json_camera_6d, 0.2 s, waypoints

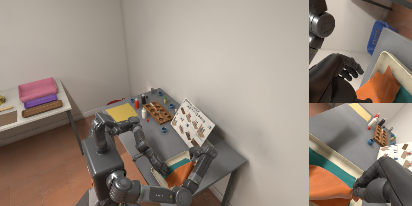R 262 386 1366, -2 77 64, -49 -56 67, 0, tips 15 40 126, 22 50 126, 4 50 126, -13 47 121, -28 49 110. L 59 449 1339, 57 54 62, -37 -50 78, 53, tips 15 -13 124, 21 -81 125, 4 -81 125, -13 -81 122, -28 -84 109. Base. Camera 1281, -2 -81 -58
{"right": {"position": [0.262, 0.386, 1.366], "rotation": [-0.870, 0.304, -0.389, -0.493, -0.560, 0.666], "gripper": 0.000, "thumb": [0.015, 0.040, 0.126], "index": [0.022, 0.050, 0.126], "middle": [0.004, 0.050, 0.126], "ring": [-0.013, 0.047, 0.121], "little": [-0.028, 0.049, 0.110]}, "left": {"position": [0.059, 0.449, 1.339], "rotation": [-0.735, 0.672, 0.085, -0.372, -0.505, 0.779], "gripper": 0.053, "thumb": [0.015, -0.013, 0.124], "index": [0.021, -0.081, 0.125], "middle": [0.004, -0.081, 0.125], "ring": [-0.013, -0.081, 0.122], "little": [-0.028, -0.084, 0.109]}, "base": [0.000, 0.000, 0.000]}

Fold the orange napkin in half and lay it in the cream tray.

{"right": {"position": [0.254, 0.369, 1.355], "rotation": [-0.870, 0.303, -0.389, -0.493, -0.565, 0.662], "gripper": 0.000, "thumb": [0.016, 0.059, 0.119], "index": [0.020, 0.040, 0.122], "middle": [0.005, 0.045, 0.124], "ring": [-0.013, 0.047, 0.122], "little": [-0.028, 0.050, 0.110]}, "left": {"position": [0.046, 0.438, 1.342], "rotation": [-0.682, 0.711, 0.168, -0.353, -0.522, 0.776], "gripper": 0.057, "thumb": [0.015, -0.011, 0.124], "index": [0.021, -0.083, 0.125], "middle": [0.004, -0.083, 0.125], "ring": [-0.013, -0.084, 0.122], "little": [-0.028, -0.086, 0.109]}, "base": [0.000, 0.000, 0.000]}
